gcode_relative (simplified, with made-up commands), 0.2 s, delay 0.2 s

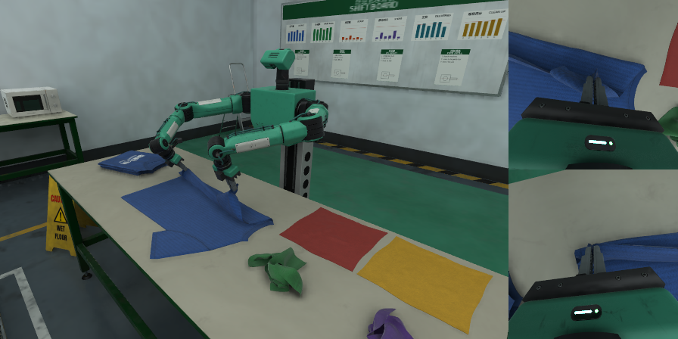R 582 -239 870, -64 -1 -77, -1 100 0, 4. L 641 225 929, -38 -1 -93, -1 100 0, 4. Base. Camera 1382 1064 1459, -67 -64 -37, -70 72 0

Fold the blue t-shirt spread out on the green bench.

T1 G91 G1 X-16.0 Y-0.8 Z1.2 A0.0 B0.4 C0.1 S1.4
T2 G91 G1 X-28.0 Y-0.6 Z14.0 A-0.2 B1.6 C0.0 S1.5
